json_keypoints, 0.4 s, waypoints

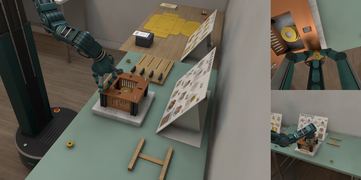R 566 -207 140, 0 0 -100, -73 -68 0, 19, tips 0 -17 151, 18 10 152, -14 8 152. Base. Camera 933 -937 768, -23 75 -62, 94 33 5
{"arm": {"points": [566.4, -207.2, 260.3, 580.6, -193.7, 140.3, 551.6, -220.5, 140.4], "thumb": [0.0, -16.6, 151.2], "index": [18.1, 10.5, 152.0], "middle": [-14.3, 8.3, 151.7]}, "base": [0.0, 0.0, 0.000]}

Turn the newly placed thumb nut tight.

{"arm": {"points": [564.6, -207.9, 262.1, 576.5, -203.5, 142.1, 553.5, -212.7, 142.1], "thumb": [0.0, 7.4, 137.2], "index": [-14.1, -8.1, 129.5], "middle": [15.7, -7.8, 129.7]}}
